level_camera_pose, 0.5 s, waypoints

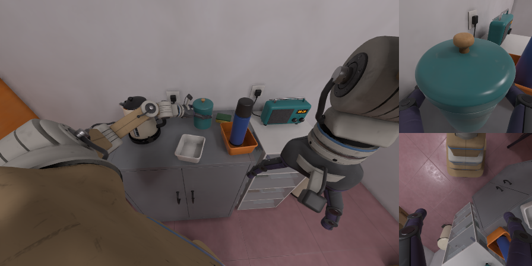R 173 292 122, 0 100 0, -75 0 66, 126, tips 0 -74 146, 0 74 147. L 16 464 651, 71 42 56, 61 0 -79, 97, tips 0 58 146, 0 -56 147. Camera 604, 0 69 72, 100 0 0
R543573281500600500425500566126t500500500i500500500 L504616413571542556561500421097t500500500i500500500

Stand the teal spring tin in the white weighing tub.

L496602391575543550556500417082t500469498i500547492
